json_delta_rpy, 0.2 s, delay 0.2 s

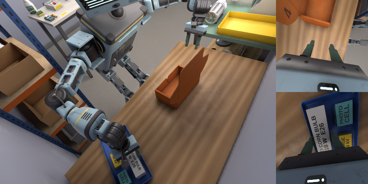R 576 -530 42, 19 -8 -98, -40 -92 -1, 56. L 518 159 167, -1 -36 -93, -100 6 -1, 50. Base. Camera 828 -565 776, -50 38 -78, 77 60 -20

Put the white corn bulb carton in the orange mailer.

{"right": {"grip": 0.46}}
